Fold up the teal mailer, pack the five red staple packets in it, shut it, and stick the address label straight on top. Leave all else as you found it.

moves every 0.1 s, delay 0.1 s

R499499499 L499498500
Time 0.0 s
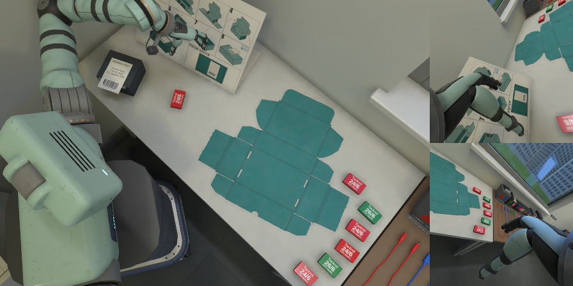C573 R532699219500600500597500523081t513490603i518589604m503590605e467655151 L481710391500600500403500477080t513510603i518411604m503411605e391689406

B502496504
L499499499 B506485514
B512471527
B518460538
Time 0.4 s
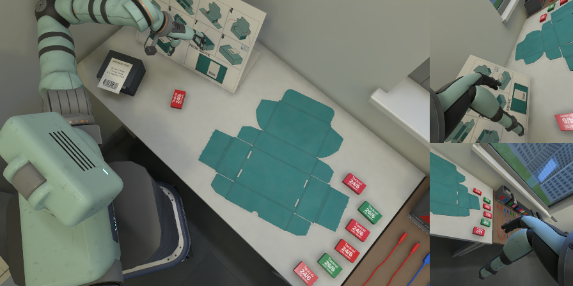C573 R537699220500600500596500527081t513490603i518589604m503590605e476655148 L479711390500600499404500473080t513510603i518411604m503411605e389689399

B522452544
B523449546
B521452545
R497497503 B518460539
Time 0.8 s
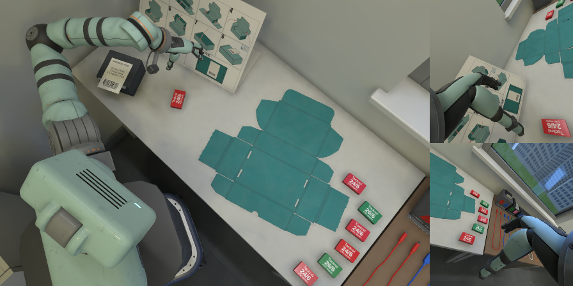C573 R560700217499600501592501540081t513490603i518589604m503590605e507655141 L479710378500600500408500460080t513510603i518411604m503411605e387689377

B513471528
L495500504 B507485514
B501494509
B498491518
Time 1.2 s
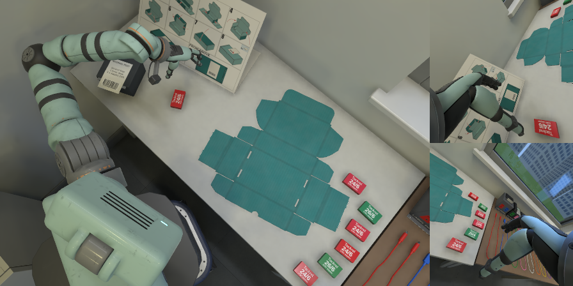C573 R568700220499600500589500545081t513490603i518589604m503590605e520655139 L478710375500600500411500455080t513510603i518411604m503411605e385690368

B497482534
B497473549
B497467559
B497464564
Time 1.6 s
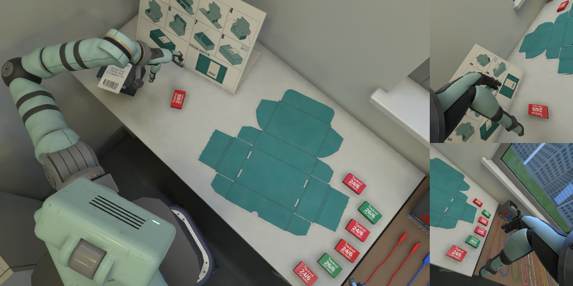C573 R573699228499600500582500557081t513490603i518589604m503590605e537655141 L462710370500600500418500443080t513510603i518411604m503411605e373689350

B497464564
B497467559
B497474549
B498482534
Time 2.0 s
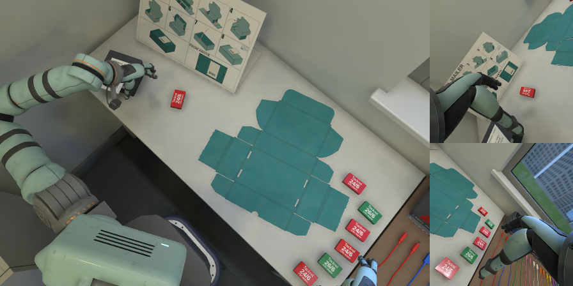C573 R579700239499600500571500571081t513490603i518589604m503590605e559655148 L445710359500600500429500429080t513510603i518411604m503411605e360689324

B499491517
hold
hold
hold
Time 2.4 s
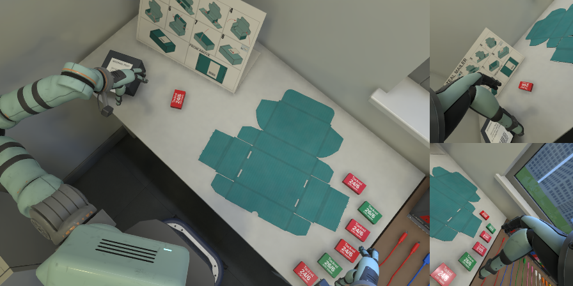C573 R580699242499600500569500573081t513490603i518589604m503590605e563655150 L442710358500600500431500427080t513510603i518411604m503411605e358689320

hold
hold
hold
hold
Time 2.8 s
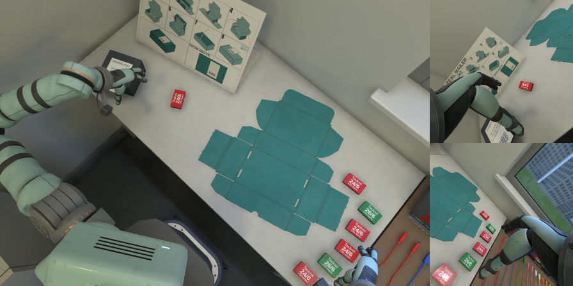C573 R580699242499600500569500573081t513490603i518589604m503590605e562655150 L442710358500600500431500427080t513510603i518411604m503411605e358689320

hold
hold
R499495499 L499495499e498492499
R499489498e500493500 L499488498e497482498
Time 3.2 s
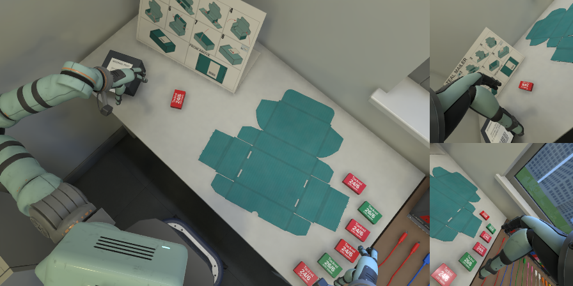C573 R579699242499600500569500573081t513490603i518589604m503590605e562655150 L442710358500600500431500427080t513510603i518411604m503411605e358688320

R499481497e500487499 L499481498e496472497
R498476497501500499500e502485499 L498476498501500499500e496466497
R498472498e503485500 L498472498e497463497
R499475499e504486502 L499474498e498464498
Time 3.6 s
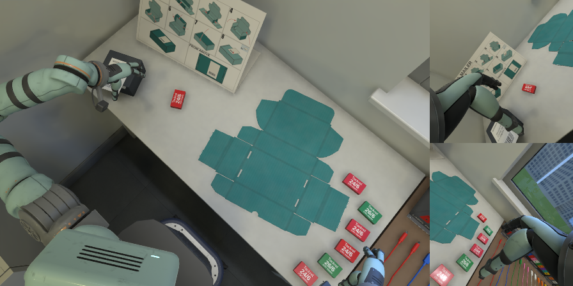C573 R579689241500600501569499573081t513490603i518589604m503590605e562648149 L442700357501600501431501427080t513510603i518411604m503411605e357675318

R501478500e504487502 L500478499e499467499
R501479500e504487502 L500479500e500470499
R500478499e503486502 L500477500e500469499
R499478499e502485502 L500477499500500500500e500467499
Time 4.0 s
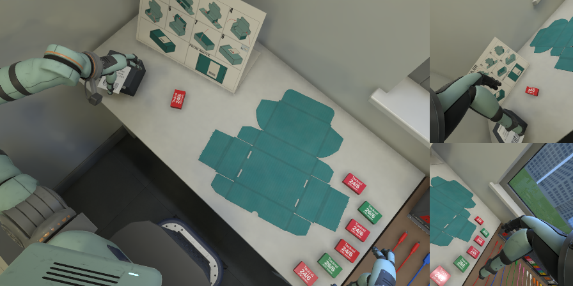C573 R579679242500600501569499573081t513490603i518589604m503590605e563642149 L442690357501600501431501427080t513510603i518411604m503411605e356660318

R499479499500500500500e502485502 L499479499e500469499
R500480499e502485502 L499480499e500470499
R501480500e502484502 L500480500500500500500e500469499
R500483500e501483502 L500483500e500469499
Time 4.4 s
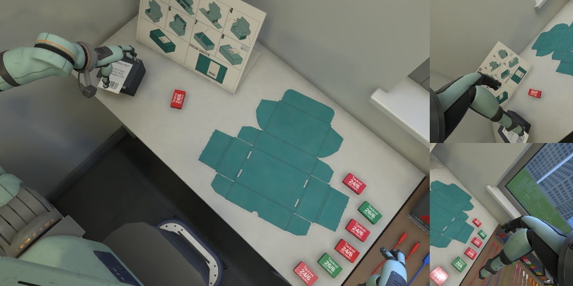C573 R579670242500600501569499573081t513490603i518589604m503590605e564635150 L442681358500600500431501427080t513510603i518411604m503411605e356647317

R500489500499500500500e501488502 L500489499e500476499
R500496499 L500495499500500500500e501489500
Le501500501
L500498500
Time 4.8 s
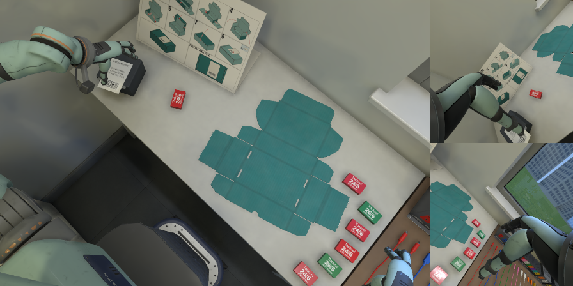C573 R579668242500600500569500573081t513490603i518589604m503590605e564632150 L442679358500600500431500427080t513510603i518411604m503411605e356640317

L499498499500500500500
hold
R499498499 L499497499
R498499501501500502500
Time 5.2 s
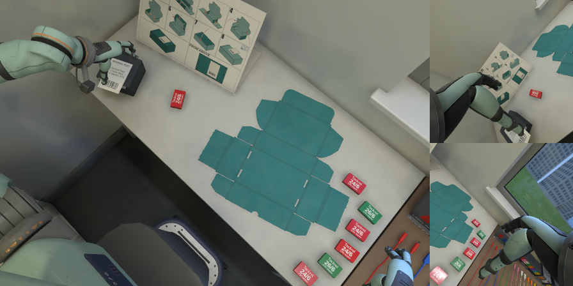C573 R579668242500600500569500573081t513490603i518589604m503590605e564632150 L442679358500600500431500427080t513510603i518411604m503411605e356641317

R495501504503500505500
R491503509505500509500 L500498499
R487505515507500515500
R483506520509500520500e506510508
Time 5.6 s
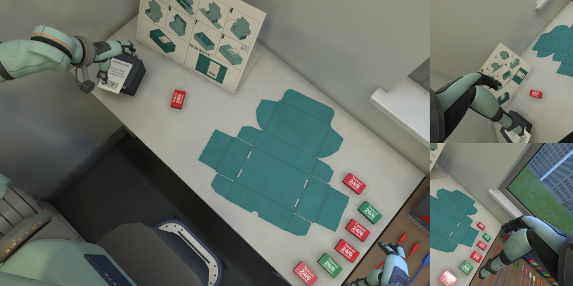C573 R575670247485599507568505573081t513490603i518589604m503590605e566635152 L442679358500600500431500427080t513510603i518411604m503411605e356641317

R479505524512501524500
R476502529514503530500
R475497533516505535500e509521515
R476492536517507540500e508522516
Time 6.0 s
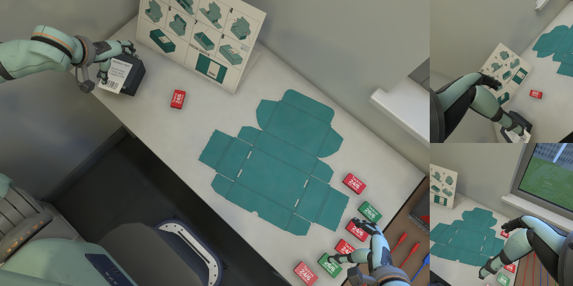C573 R564671260446580526566521573081t513490603i518589604m503590605e569642158 L442679358500600500431500427080t513510603i518411604m503411605e356641317

R481486537518510545500e507526517
R489481538518514551500e505531515
R501478538517518556500e504533519
R517479537516521560500e501537518
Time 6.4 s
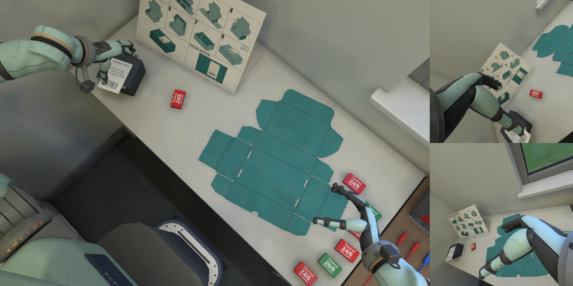C573 R559661278417514554553549569081t513490603i518589604m503590605e572654165 L442679358500600500431500427080t513510603i518411604m503411605e356641317

R533485535514524564500e499539520
R550498530511527568500e495541519
R563518524508529571500e492544519
R569541517505531573500e488544519
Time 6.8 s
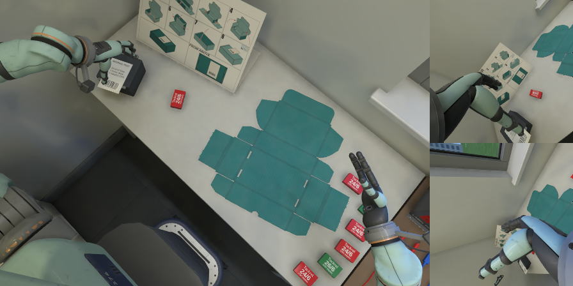C573 R581659293471439574514574566081t513490603i518589604m503590605e570672174 L442679358500600500431500427080t513510603i518411604m503411605e356641317

R567569509501532575500e485543518
R557595501498532576500e481542518
R538617493495532576500e478541518
R517622487493532577500e478535518
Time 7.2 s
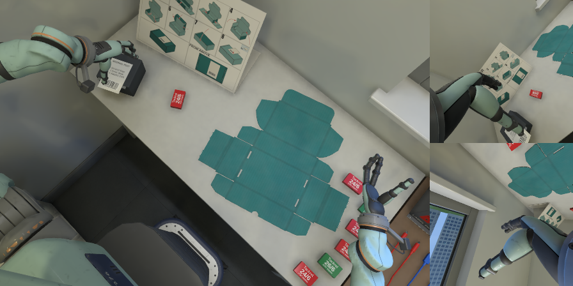C573 R609699294569467565463561570081t513490603i518589604m503590605e562690181 L442679358500600500431500427080t513510603i518411604m503411605e356641317

R505595486496533574500e484522521
R503550490500534564500e495505523
R502519494503534555500e502495524
R498507497504532548500e504492523
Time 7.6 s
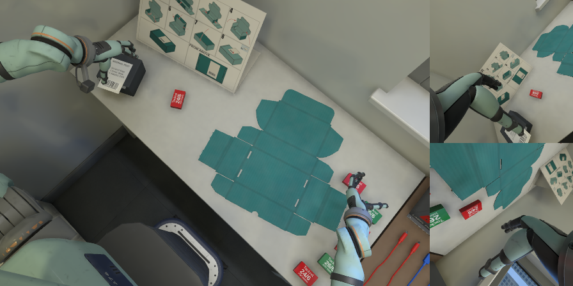C573 R611730289583550524463519591081t513490603i518589604m503590605e558695190 L442679358500600500431500427080t513510603i518411604m503411605e356641317

R492501498503531543500e504491522
R488498498502529539500e504491520
R485496499501527535500e503492518
R483493500501524531500e502492517
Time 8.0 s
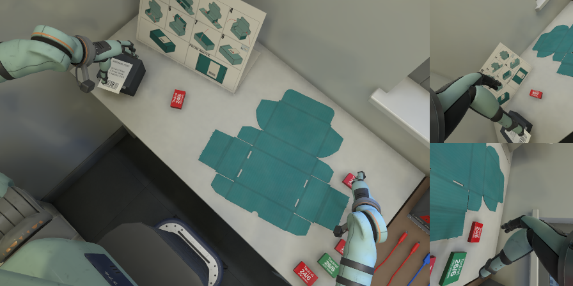C573 R605731288544590497500503600081t513490603i518589604m503590605e560692199 L442679358500600500431500427080t513510603i518411604m503411605e356641317

R484492500500521527500e501492515
R485491501499518522500e501493514
R487492500498515518500
R489492500498512514500
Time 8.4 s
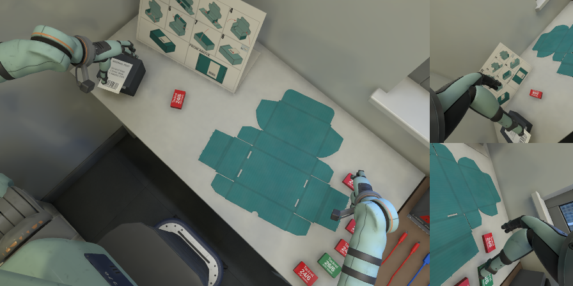C573 R597729288508599489526509596081t513490603i518589604m503590605e560689204 L442679358500600500431500427080t513510603i518411604m503411605e356641317

R492493500499509511500
R495495499499506507500
R497497498499503503500
hold
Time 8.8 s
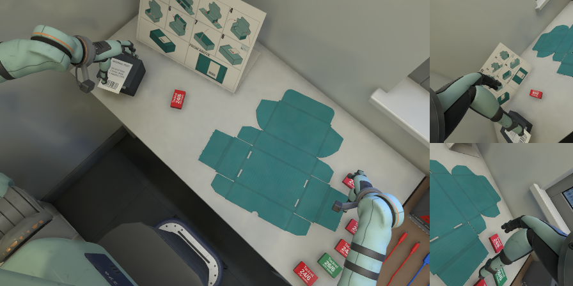C573 R594727288495599486534514593081t513490603i518589604m503590605e560688206 L442679358500600500431500427080t513510603i518411604m503411605e356641317

hold
R500499499
hold
hold
R500497498
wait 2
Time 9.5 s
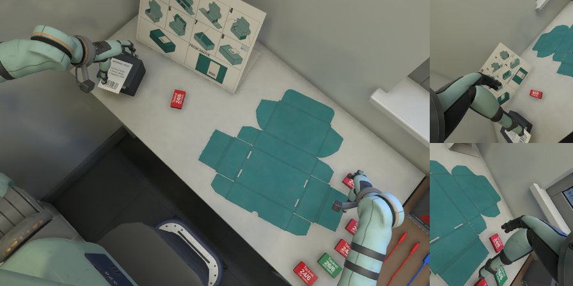C573 R594727288496599487534514593081t513490603i518589604m503590605e561688205 L442679358500600500431500427080t513510603i518411604m503411605e356641317

hold
R500503499 L504518507497494498500t500496501i500504501m500504500
R500508500 L508536515493488496500t500490501i500510501m500510500
R501509501 L506539518493487496500t500489501i500512501m500512500e516486512
R501508500 L505534517494488496500t500487500i500512500m500512500e510522514
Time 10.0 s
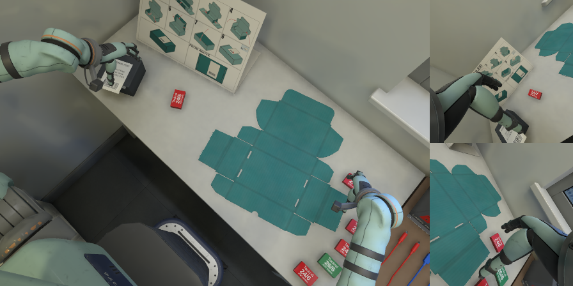C573 R594729289495599487534514593081t513490603i518589604m503590605e560688206 L444689362504600494440497420073t513504605i518419606m503417605e360635320

R500507500501500500500 L507535516494488496500t500489500i500511500m500512500
R500507500 L508540516494488497500t500498500i500501500m500501500
R500508500 L509544515494490498500t500488500i500508500m500505500
R500509499 L509546513494492499500t500496500i500503500m500504500
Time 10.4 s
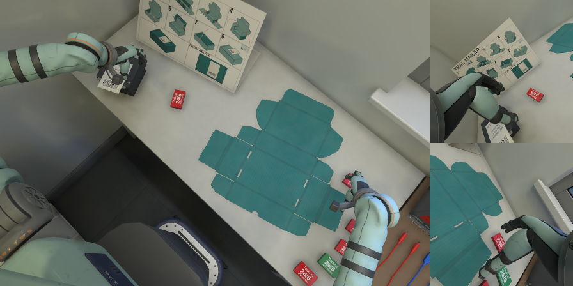C573 R595733289495599487534514593081t513490603i518589604m503590605e559690207 L448706370511598485455491411053t513494605i518428606m503427605e365656326

R501509499 L512544509494494500500t500491499i500505499m500504499
R501509499 L520541501495498502500t500501500i500500499m500501500
R501509500 L528535493496501503500i500499500m500501500
R501509500 L535528486497502503500
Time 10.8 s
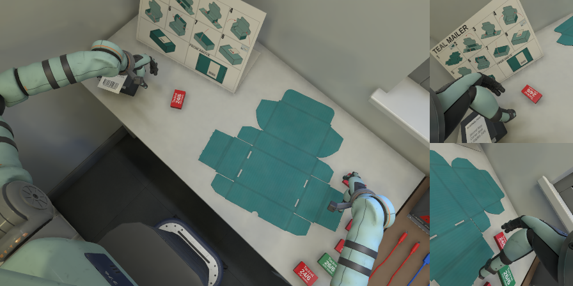C573 R595738289495599487534514593081t513490603i518589604m503590605e558691208 L455726372510597476460482410042t513487605i518433605m504431605e376672329

R500509499 L540523482497503503500
R500509498 L542518480498503503500
R500509499 L542515478499503503500
R500509499 L542513477500503502500
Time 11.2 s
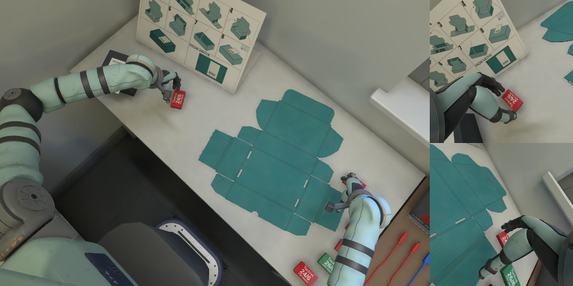C573 R595743290495599487534514593081t513490603i518589604m503590605e556692209 L472736365504596472457476413044t513489605i518432605m504432605e392683331

R499509499 L543511475502504502500
R499509499 L542507474503505503500
R499509499 L542504472503506504500
R499509498 L542503471503507504500
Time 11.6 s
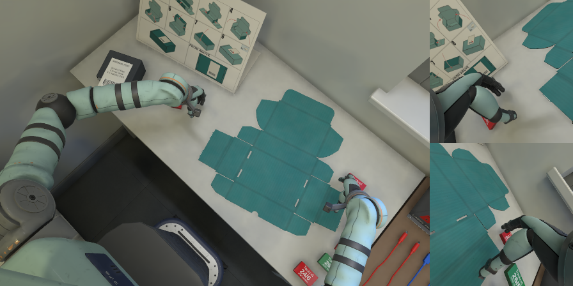C573 R595748290495599487534514593081t513490603i518589604m503590605e555693210 L491741354498596474453476415044t513489605i518432605m504432605e410689331

R500509498 L541504471504508504500
R500509499 L540505471505508504500
R499509499 L533513475504507503500
R498509499 L519529484502504502500
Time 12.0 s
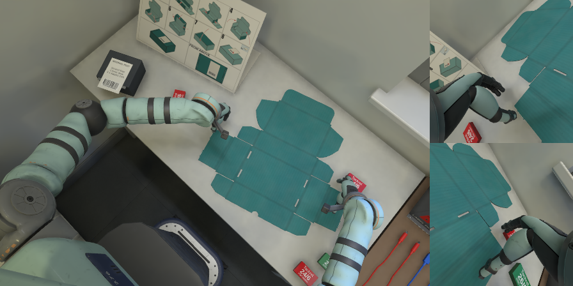C573 R596753290495599487534514593081t513490603i518589604m503590605e554693211 L509744342489597480445477420044t513489605i518432605m504432605e427692326

R498508500 L508534493
R499507500 L501523497
R499506500 L499511499
R498507499 L498508500
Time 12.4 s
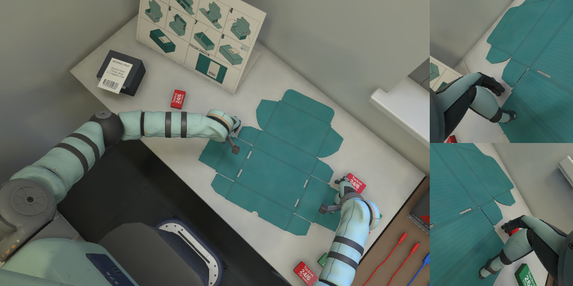C573 R596757290495599487534514593081t513490603i518589604m503590605e553694213 L513756339487597481443477421044t513489605i518432605m504432605e431696322

R499505499 L498506500
R499504498
hold
hold
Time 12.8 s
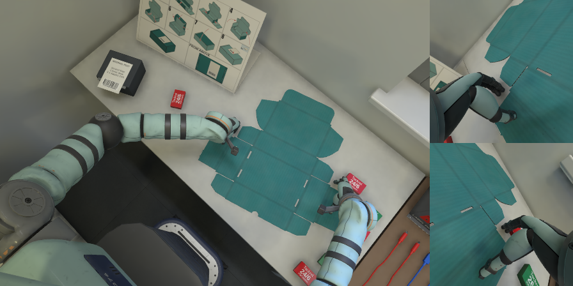C573 R595758290496599489534512593081t513490603i518589604m503590605e552694214 L513758339488598482443478421044t513489605i518432605m504432605e431696322

R497501494 L497501495
R493498488 L493498490499501501500
R483498480499502501500 L486498486499503501500
R472499474499504501500m501497502 L479498486500504501500
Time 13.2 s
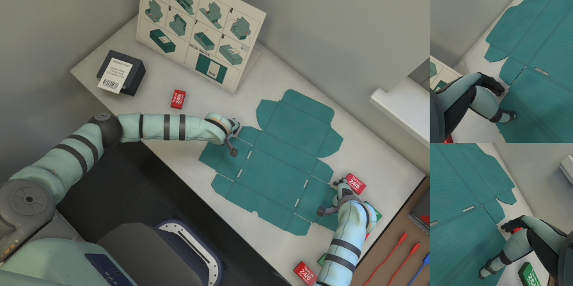C573 R594758287496599488534512593081t513490603i518589604m503592605e553698205 L511757337487598482442478422045t513489605i518431605m504432605e428697322

R467499472499505501500 L476498487500505501500i500502500
R466499474499506501500m501497501 L477499489499506500500
R467500476499506501500 L478499492499506500500i500501500
R468500477499505501500m500497500 L478499493499505501500
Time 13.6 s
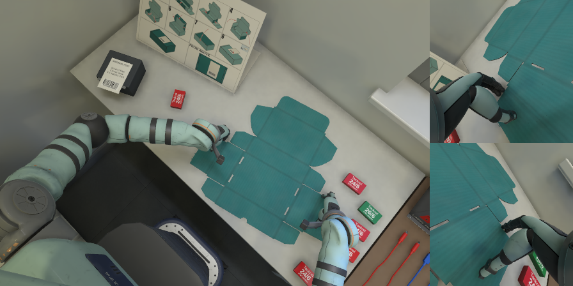C573 R580758276495599489542512590081t513490603i518589604m504590606e549706189 L502757332486598483436478426044t513489605i518432605m504432605e417698323

R468500477499505501500 L478499492500506501500
R467500476499506501500 L478499491500506500500
R467500476499506501500 L478499490500506500500
R467500477499505501500 L478499491500506500500
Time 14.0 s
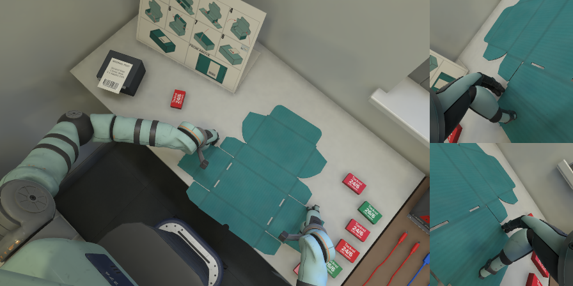C573 R567758266494599489549513586081t513490603i518589604m504590605e542711177 L492757329484598485430478432044t513489605i518432605m504432605e407697324

R467500478499505501500 L479499491499505500500i500499500
R468500479500505501500 L480499491499504501500
R473500482500504501500 L484499492500503501500
R479500486i500499500m500499500 L488499494
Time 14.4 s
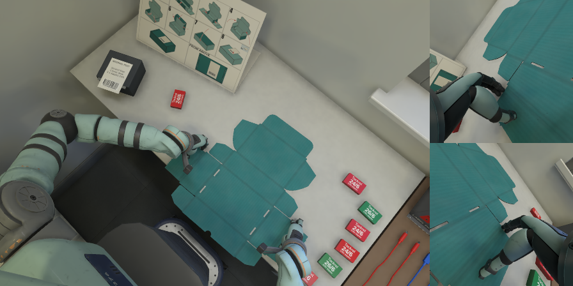C573 R553758258493599490555512582081t513490603i518589604m504589606e534715168 L483757325483597486425477438045t513489605i518431605m504432605e399696324

R482500489499501501500 L490499495i500501500e492496502
R484500490 L491499495499501500500
R490500494499501500500 L494499496
R496499497 L497499498500500500500
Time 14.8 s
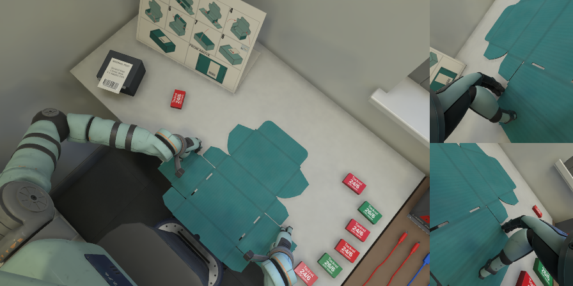C573 R546758253492599490557513581081t513490603i518589604m503590605e530716165 L479757323482597485424477439044t513489605i518431605m504432605e396695324

Ri500501500 Li500501500
hold
hold
R499500499i500499500
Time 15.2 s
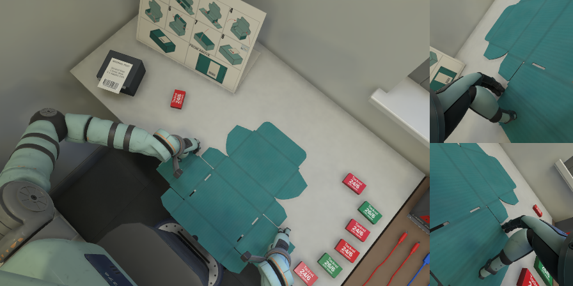C573 R546758253492599489557513581081t513490603i518590604m504589605e530716165 L479757323483597485424477439044t513489605i518432605m504432605e396695324

Rm499499500 L500498499
hold
L499498499
hold
hold
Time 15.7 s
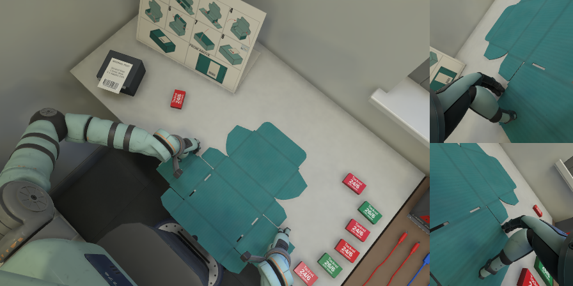C573 R546758253492599489557513581081t513490603i518589604m503590605e530716165 L479757323483597485424477439044t513489605i518432605m504432605e396695324

Rm500499501
R500499500 L501499500
R502499501 L502499501 B498500500
R504500503 L504498503 B495500500
R505500504 L505498505 B492500501
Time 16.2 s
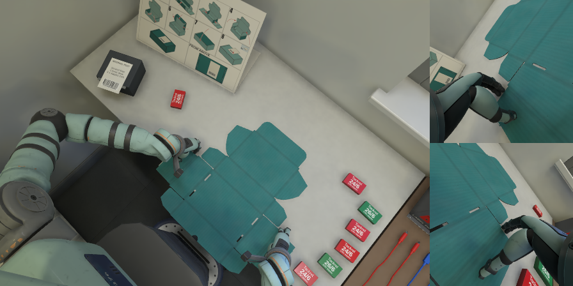C573 R546758253492599489557513581081t513490603i518589604m503588606e530716165 L479757323482597485424477439044t513489605i518432605m504432605e396695324

R506500505m500501500 L506498506 B490500501
R508500507m500502500 L508498507 B488500501
R509500509 L510498509 B486500501
R510500510 L510499510 B485500501
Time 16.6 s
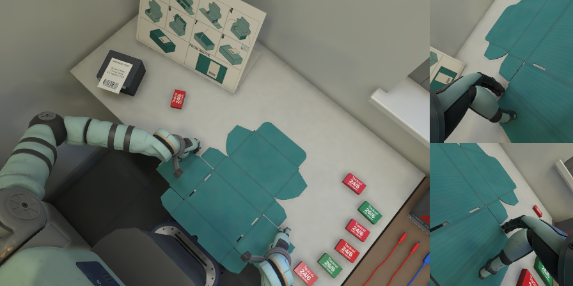C573 R546758253492599489557513581081t513490603i518589604m503588606e528716165 L479757323482597485424477439044t513489605i518432605m504432605e396695321

R510500509 L510499510 B485500501
R510500509m501502500 L511498510 B486500501
R510500509 L510499509500501500500 B486500501
R509500509 L510499509 B487500501
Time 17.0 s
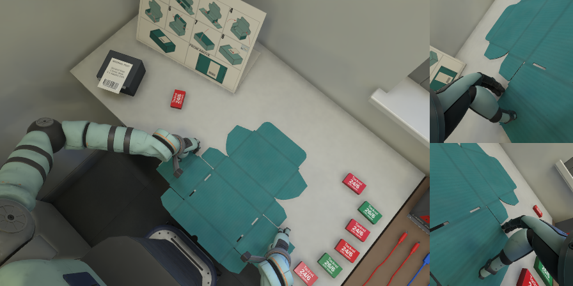C573 R546758253493599489557513581081t513490603i518589604m503589605e527715166 L479757323482597485424477439044t513489605i518432605m504432605e396694317

R507500508 L508499508 B488500500
R506500507 L506499506 B491500500
R505500504 L505498504 B493500501
R503500503 L503499503 B495500501
